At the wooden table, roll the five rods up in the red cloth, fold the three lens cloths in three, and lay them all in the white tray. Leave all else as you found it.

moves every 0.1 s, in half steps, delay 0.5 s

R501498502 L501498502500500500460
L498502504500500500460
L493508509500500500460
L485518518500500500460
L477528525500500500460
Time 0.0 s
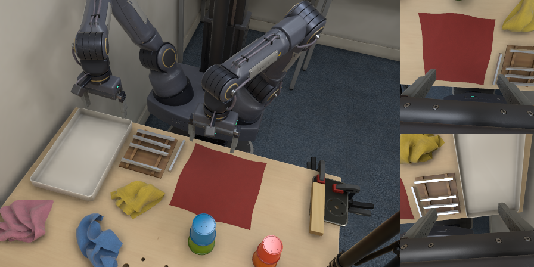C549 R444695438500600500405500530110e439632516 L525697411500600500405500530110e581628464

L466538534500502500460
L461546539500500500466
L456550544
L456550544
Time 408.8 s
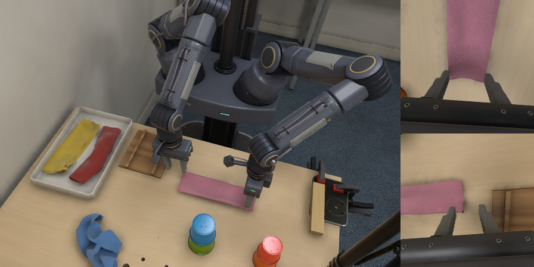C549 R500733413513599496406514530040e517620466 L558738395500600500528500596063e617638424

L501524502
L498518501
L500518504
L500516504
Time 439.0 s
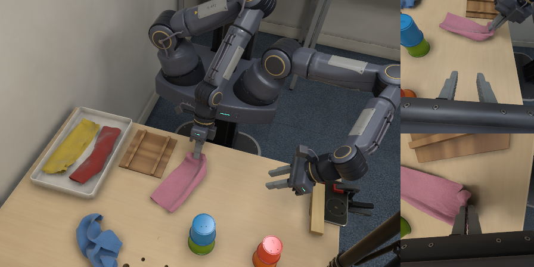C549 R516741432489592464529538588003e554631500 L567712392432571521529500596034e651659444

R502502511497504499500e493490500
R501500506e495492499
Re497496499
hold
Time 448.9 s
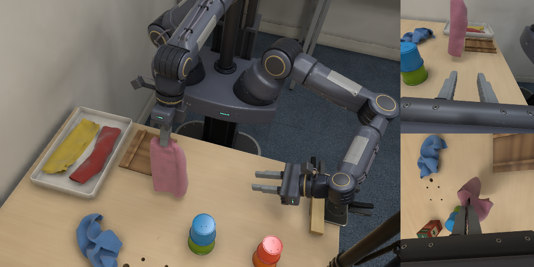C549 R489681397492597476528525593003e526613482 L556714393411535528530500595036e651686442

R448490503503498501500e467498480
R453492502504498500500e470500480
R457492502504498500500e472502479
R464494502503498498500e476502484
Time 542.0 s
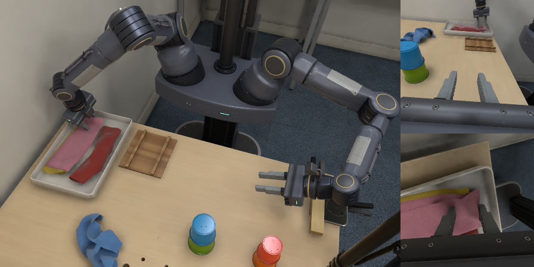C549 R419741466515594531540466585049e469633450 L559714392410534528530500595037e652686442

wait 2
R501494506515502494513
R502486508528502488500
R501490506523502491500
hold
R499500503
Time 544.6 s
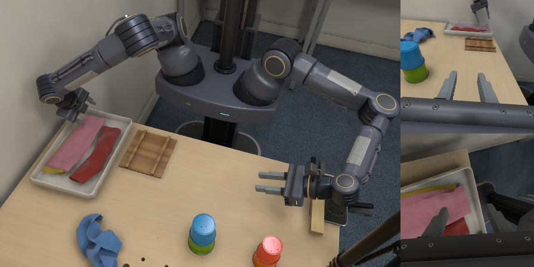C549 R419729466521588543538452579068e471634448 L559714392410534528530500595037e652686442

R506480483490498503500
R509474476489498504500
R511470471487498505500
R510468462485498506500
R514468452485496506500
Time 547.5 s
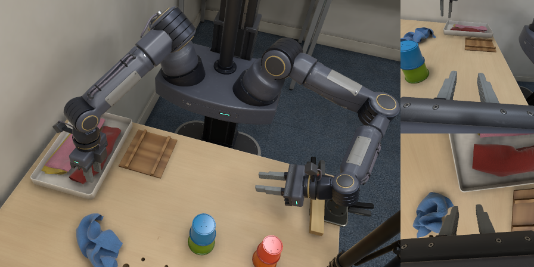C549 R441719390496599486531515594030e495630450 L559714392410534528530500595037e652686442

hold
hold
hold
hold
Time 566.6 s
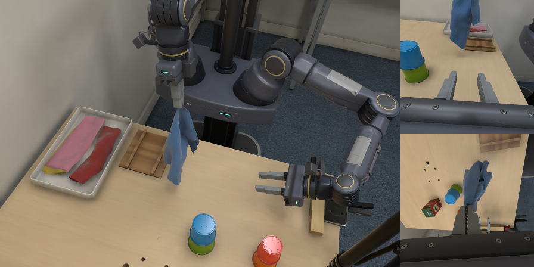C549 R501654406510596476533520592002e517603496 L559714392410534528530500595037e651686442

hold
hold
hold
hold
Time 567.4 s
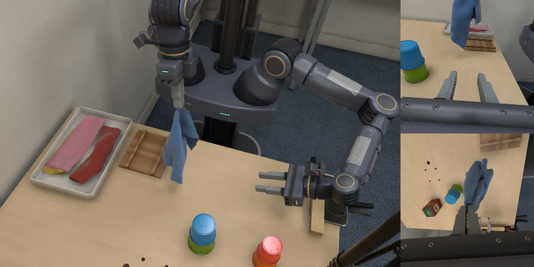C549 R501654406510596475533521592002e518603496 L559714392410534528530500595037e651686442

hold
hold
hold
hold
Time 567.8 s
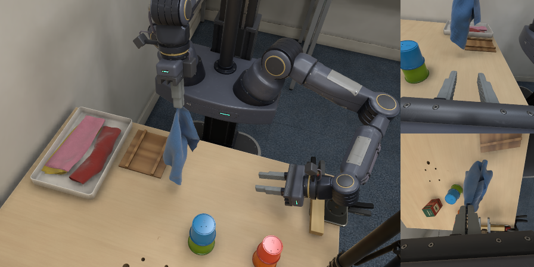C549 R501654406510596475533521592002e518603496 L559714392410534528530500595037e651686442

R499498503500496500500 L498498504500500500494
R499498503498492501500e504504495 L493496504501500502500
R498498501499488503500e502502496 L488496507
R499500503499486505500 L483494510500500504500
R498498501499484505500 L479494512500500504500
R500498500498482504500 L475492512500500504500
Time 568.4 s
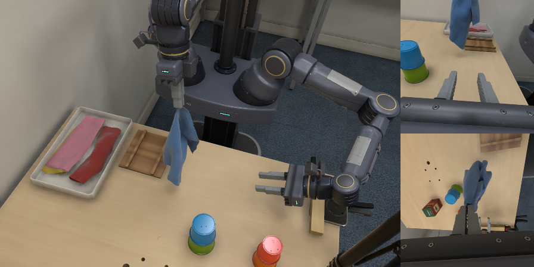C549 R501654406510596475533521592002e517603496 L559714392410534528530500595037e651686442

R500498500498480504500 L471492514502500503500
R500498500498480504500 L468492516502500503500
R500496500498482504500 L468490516500500504500
R500498500498482504500 L468490516500500504500
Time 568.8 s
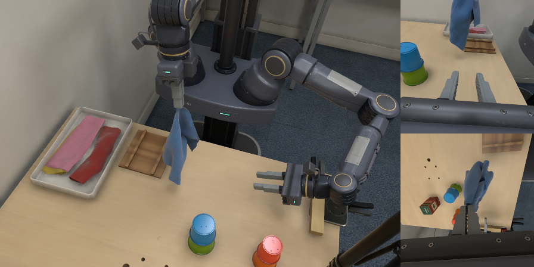C549 R501654406509596475524522595002e517602496 L556713393410532528530500595031e651687442

R502498499497480506500 L468490516500500504500
R500498500497480506500 L468492516503500505500
R500498500498482504500 L470490515
R500498500498482504500 L468490516500500504500
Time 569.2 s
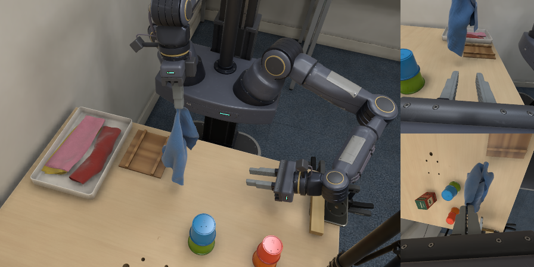C549 R501654405510596475510524597002e516602496 L550712396409529529530500595031e650688441

R500498500498482504500 L468490516500500504500
R500498500499482505500 L468492516501500506500
R500498500499482505500 L470492515
R502498499499480505500 L470490515500500504500
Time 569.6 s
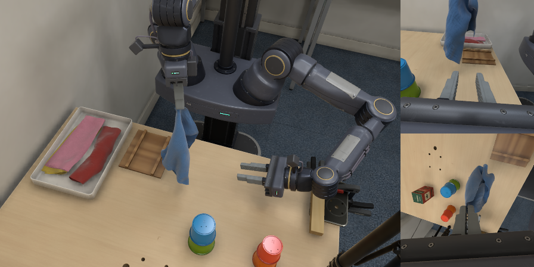C549 R502654405509596475496526597002e514601496 L544710399408526529530500595031e649689440

R500498500496480505500 L471490514500500504500
R500498500496482505500 L475492512503498505500
R500498500498482504500 L481494511502500503500
R498498501499484503500e501504495 L486496508500500504500
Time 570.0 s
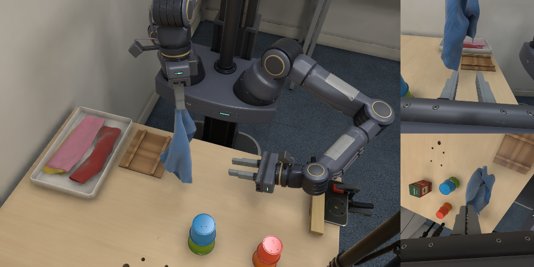C549 R502654404510596475482526595002e513601495 L538709402407522529530500595031e648690438

R498498501499488503500 L488496507
hold
R499498503498498501500 L496496505
hold
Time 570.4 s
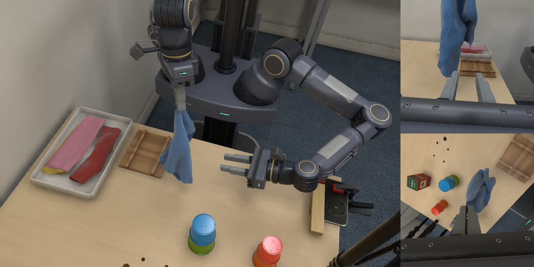C549 R502654404510596474467527590002e511600496 L532707404406519529530500595031e647692437

hold
L498500501
hold
hold
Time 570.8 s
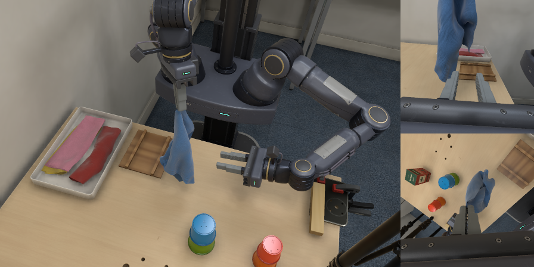C549 R502653403510596475462527588002e512601495 L530707405406517529530500595031e646693437

hold
hold
hold
hold
hold
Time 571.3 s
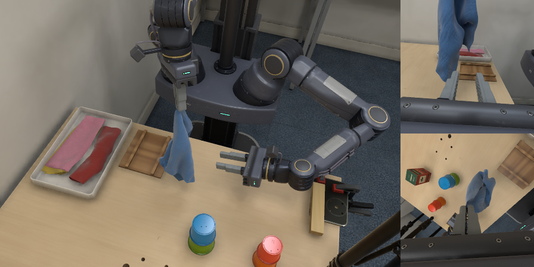C549 R502653403510596474462527588002e512601495 L530707405406518529530500595031e646693437

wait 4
L496496505501500502500
L490496506
L481494511502500503500
L471490514500500504500
L463488517501500506500e484520489
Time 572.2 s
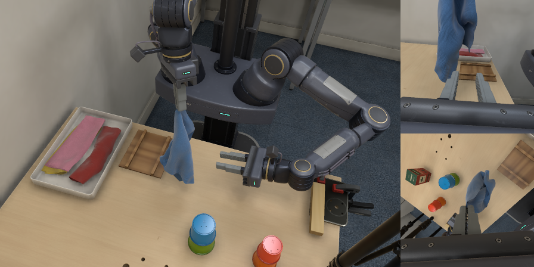C549 R502653403510596474462527588002e512601495 L530707405406518529530500595031e646693437

L460486519
L457486521503500505500
L457488521501500506500
L455490522
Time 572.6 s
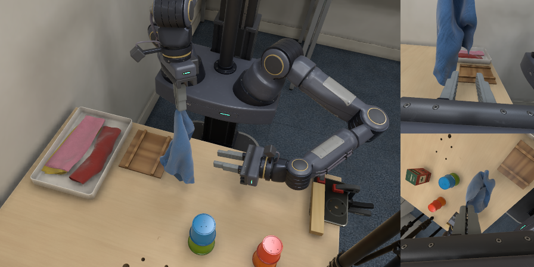C549 R502654403510596474462527588002e512601495 L527706407406515530530500595031e645694436

L456492519500500504500
L457496518
L459498517
L462500515
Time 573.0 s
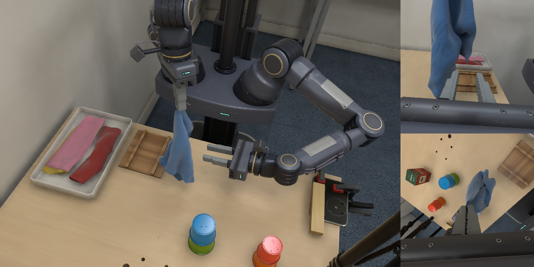C549 R502654403510596474462527588002e512601495 L517703411405510530530500595031e641697432

L468500512
L476500510
L480500509
L485502506
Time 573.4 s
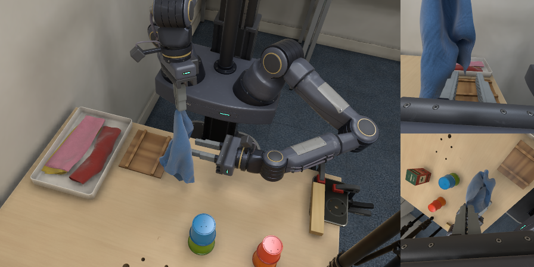C549 R502654403510596474462527588002e512601495 L509702414405509530530500595031e636699428

L489500504
hold
hold
hold
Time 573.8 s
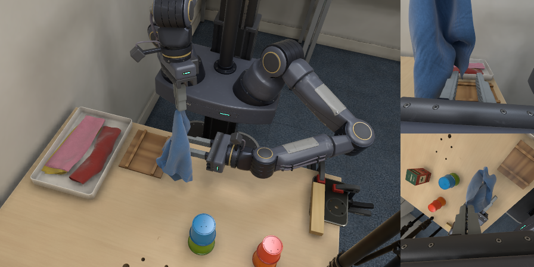C549 R502653403510596474462527588002e512601495 L504703415405509530530500595031e633699425

hold
hold
hold
hold
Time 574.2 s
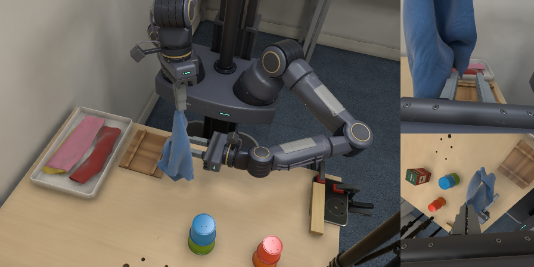C549 R502653403510596474462527588002e512601495 L502703416405509530530500595031e632699425

hold
hold
hold
hold
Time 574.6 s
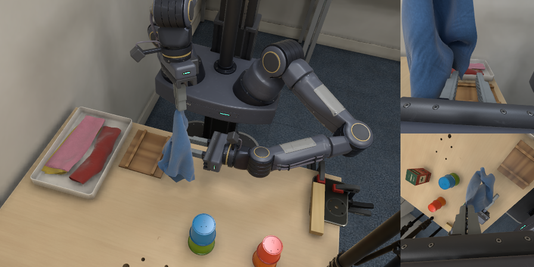C549 R502653403510596474462527588002e512601495 L503703416405509530530500595031e632699425

hold
L501500502500500500491
L505500501
L511498498
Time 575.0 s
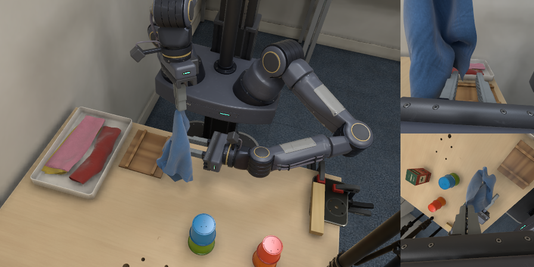C549 R502653403510596474462527588002e512601495 L503703416405509530530500595031e632699425

L515498498
L517500497
L515500498
L515500498
L514500501
L512500500
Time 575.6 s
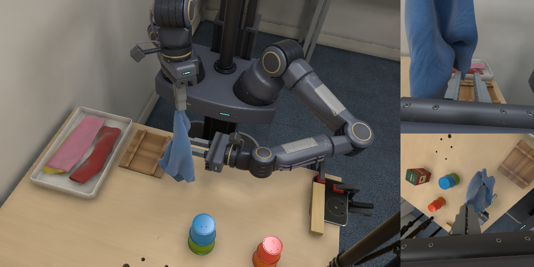C549 R502653403510596474462527588002e512601495 L505703415405509530530500595022e633699426

L506498503
L503498501
hold
hold
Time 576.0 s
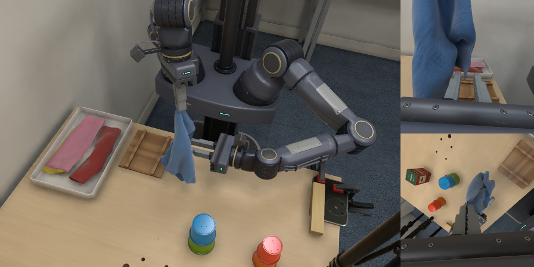C549 R502654403510596474462527588002e512601495 L508703414405509530530500595022e636699428

hold
hold
hold
hold
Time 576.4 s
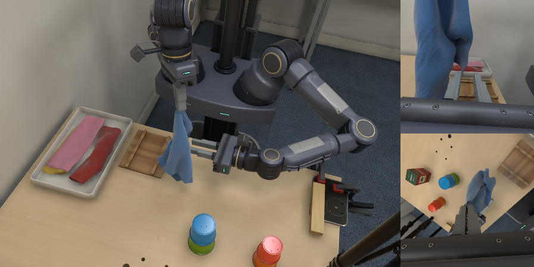C549 R502653403510596474462527588002e512601495 L509703414405509530530500595022e636699429

hold
hold
hold
hold
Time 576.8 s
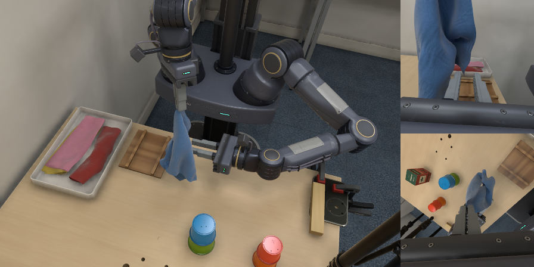C549 R502653403510596474462527588002e512601495 L509703414405509530530500595022e636699429

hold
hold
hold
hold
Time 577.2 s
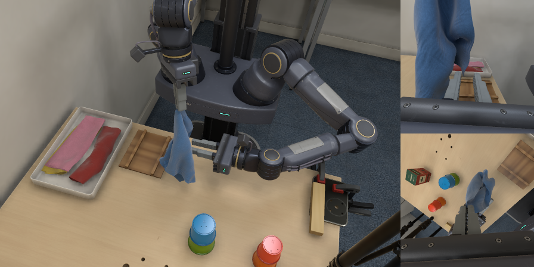C549 R502653403510596474462527588002e512601495 L509703414405509530530500595022e636699429

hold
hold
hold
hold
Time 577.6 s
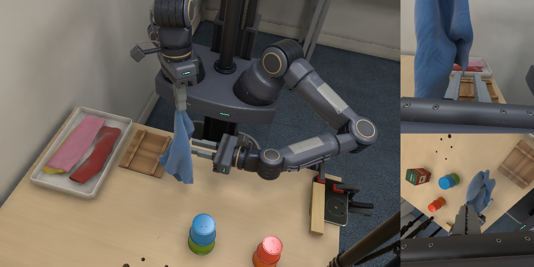C549 R502653403510596474462527588002e512601495 L509703414405509530530500595022e636699429

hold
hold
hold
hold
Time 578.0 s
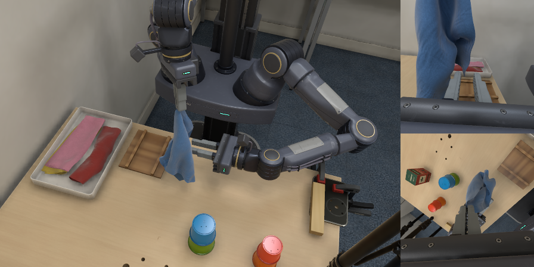C549 R502653403510596474462527588002e512601495 L509703414405509530530500595022e636699429

L496500505500492500500
L491500505500484500500
L486498508500480500500
L483498507500478500500
L479500508499480498500
L476500507499482498500
L476500507500490500500
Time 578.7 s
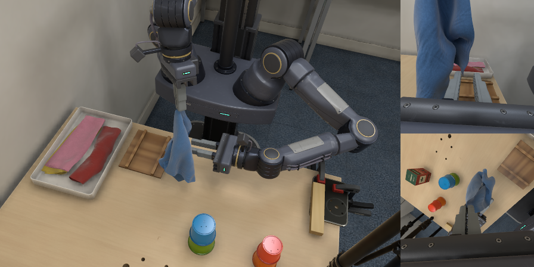C549 R502653403510596474462527588002e512601495 L508703415403508523523500597022e637699430

L478500506
L481500504
L484498505
L489498504
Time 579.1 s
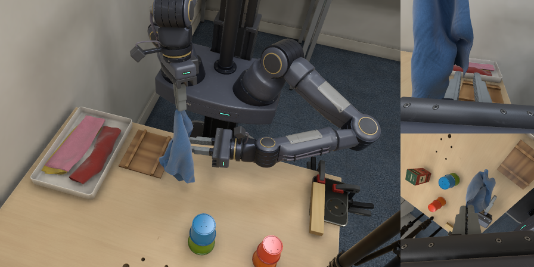C549 R502653403510596474462527588002e512601495 L504703416401509510510500599022e638696429

L491498505
hold
hold
hold
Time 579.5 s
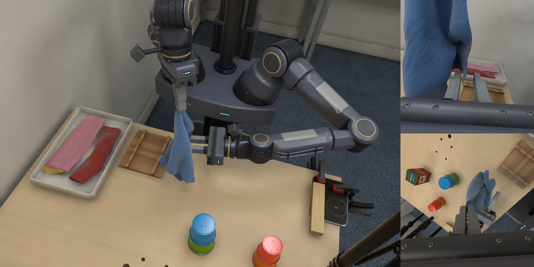C549 R502654403510596474462527588002e512601495 L501703416401509510510500600022e635696427

L498500501500500500494
L499500498
hold
L499498498499500498494
L499498498499500498494
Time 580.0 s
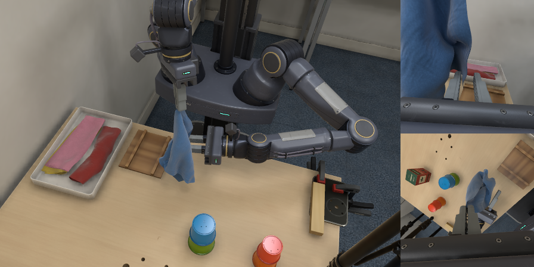C549 R502654403510596474462527588002e512601495 L500703416401509510510500600022e635696426

L497498499500500500496
L498498501500498500497
L498498501500500500497
L499500503500500500500
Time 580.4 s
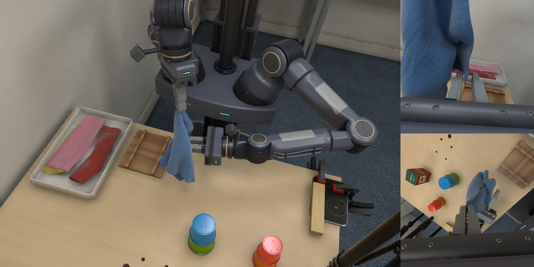C549 R502654403510596474462527588002e512601495 L500704416401509510510500600012e634696426

hold
hold
L498498501500500500504
hold
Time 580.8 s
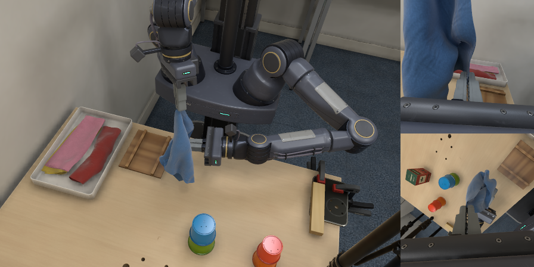C549 R502654403510596474462527588002e512601495 L500703415401509509509500600002e634695426

hold
hold
hold
hold
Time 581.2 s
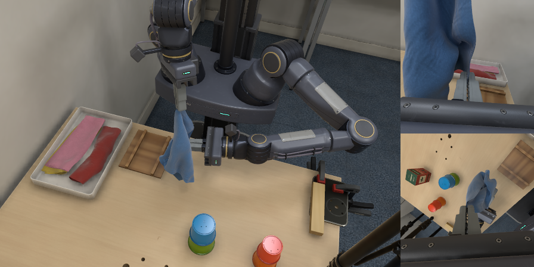C549 R502653403510596474462527588002e512601495 L500704415401509509509499600002e634696426

L503500501499500498500
R498498504501500497500 L507500500498500497500
R496498505502502496500 L511498498498500492500
R495498503503504494500 L515498498498502489500
R495498503503504494500 L520498495497502488500
R493500504502506492500 L525496492495502484500
R493500504503508489500 L532494491495502480500
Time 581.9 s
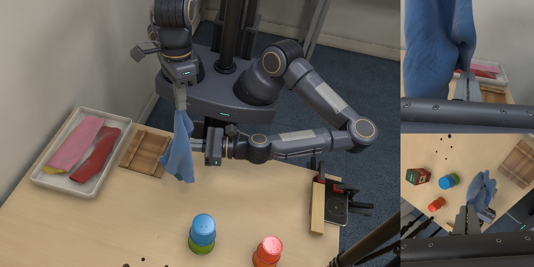C549 R502653403510596475462527588002e512601495 L500704415401510509509500600002e635695426

R491502505505508488500 L534494491496502477500
R491502505505508485500 L537494488495504475500
R494504506505510485500 L539492487495504475500
R494506506505512485500 L539490487495504475500
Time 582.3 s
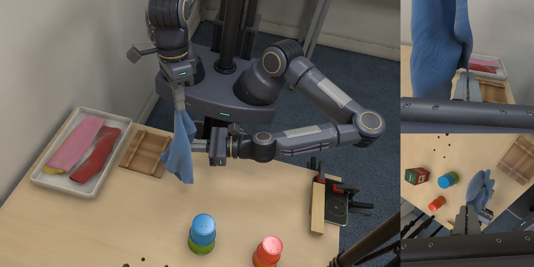C549 R501653403514596476466527590002e510600494 L505703413402519510510501599002e638685426

R494506506506510487500 L539490487494502474500
R493506504505510485500 L539490487494502474500
R493508504505510485500 L540488486494504474500
R494510506505510485500 L540486486495504473500
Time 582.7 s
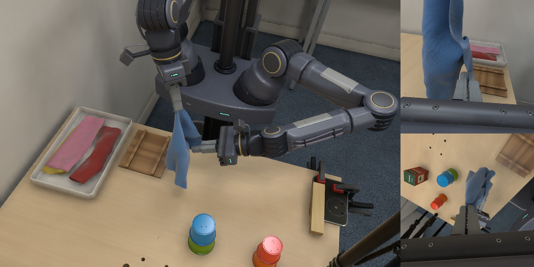C549 R500654404522595479475527593002e507600493 L513702411407536511513502599002e640667429

R497510506505510485500 L536486486495504473500
R497512506505510485500 L536484486494504474500
R496512505505510485500 L536484486494504474500
R498514504505510485500 L536482486494502474500
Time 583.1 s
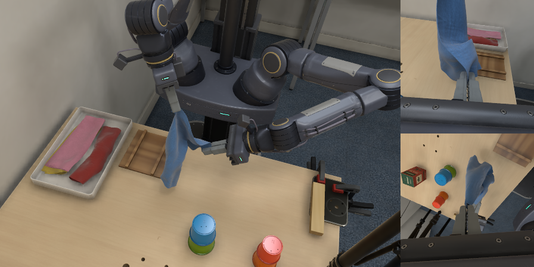C549 R499656404530593481484525596002e504600491 L521700407416553511515504599002e640651433

R499514505505510485500 L534482487494502474500
R499514505504510486500 L534482487494504474500
R500514507504512486500 L533480485495504473500
R501516506505512485500 L531478486495502473500
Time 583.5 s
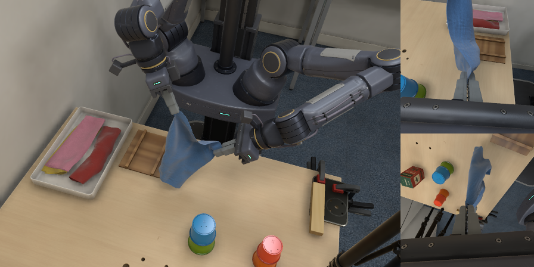C549 R499659405538591482494522597002e502600490 L529697404428569511519504598002e636638438

R501518506506510487500 L531478486494502474500e479472508
R502518503506510487500 L531478486494504474500e480476505
R505520504505510485500 L531478486494504474500
R505520504505510485500 L530476487494504474500
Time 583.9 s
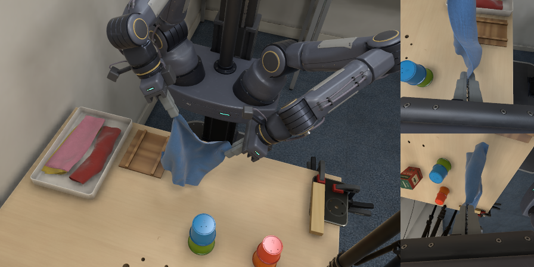C549 R499662406546587482503519598002e499600489 L537693401443581509521504598002e631629441

R506520506505510485500 L528476488495502473500
R505520504505510485500 L525474488495502475500
R505522504505510485500 L523476489495502475500
R507520505505508488500 L522476490496504477500
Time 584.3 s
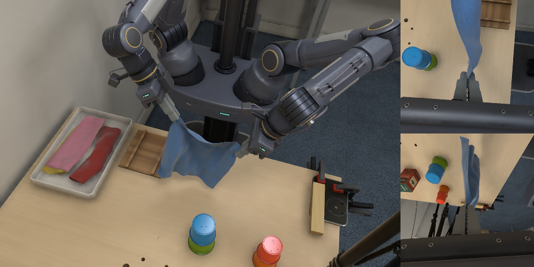C549 R499666406553583482512513598002e498600487 L543689397459591507524504597002e627623443

R507518505504508491500 L518478492495504480500
R508516502504508491500e504506491 L517480493496502481500
R508514502504506491500e505506488 L515482494496502481500
R506512503502506492500 L512484493495502484500
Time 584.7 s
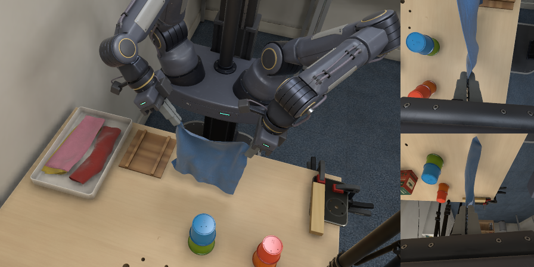C549 R501671406560578481520507598002e496601485 L549684394476597504526503596002e621618444

R506512503502504492500 L510486497497502488500
R505508504501504495500 L506488499498500489500
R504506502502504496500 L503490498498500492500
R502504503501502497500 L503492498499502494500
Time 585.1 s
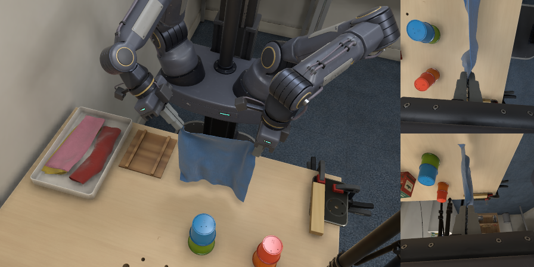C549 R502675407564574480526503597002e496601484 L553680392490600501529501596002e617616443

R501504502
L501498502499500498500
hold
hold
